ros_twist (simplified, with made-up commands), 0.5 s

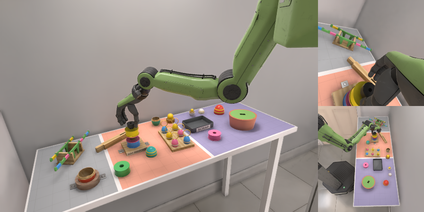R 581 -227 119, 0 0 -100, 98 -20 0, 51, tips 15 13 125, 21 78 126, 4 78 126, -13 78 121. Base. Camera 236 452 498, 27 -88 -38, -96 -27 -6

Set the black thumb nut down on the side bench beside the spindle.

twist: {linear: {x: -0.014, y: 0.005, z: 0.000}, angular: {x: 0.01, y: -0.01, z: 0.00}}
gripper: {position: 0.048}
thumb: {thumb_x: 0.003, thumb_y: 0.004, thumb_z: 0.000}
index: {index_x: 0.000, index_y: 0.000, index_z: 0.000}
middle: {middle_x: 0.000, middle_y: 0.000, middle_z: 0.000}
ring: {ring_x: 0.000, ring_y: 0.000, ring_z: 0.000}
cmd_vel: {linear: {x: 0.000, y: 0.000}, angular: {z: 0.000}}
